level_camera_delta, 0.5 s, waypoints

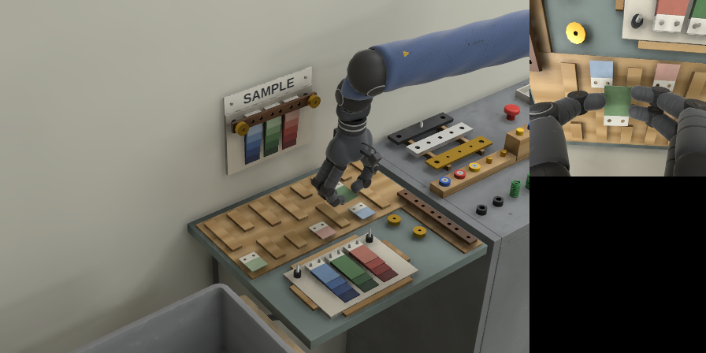R 178 1165 1588, -2 100 3, -81 1 -59, 32, tips 0 -28 159, 15 27 160, -15 26 160. Base. Camera 1225, 0 57 82, 100 0 0

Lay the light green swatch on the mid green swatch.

R491504350497500498485t500503499i500498499m500498500 B500500500
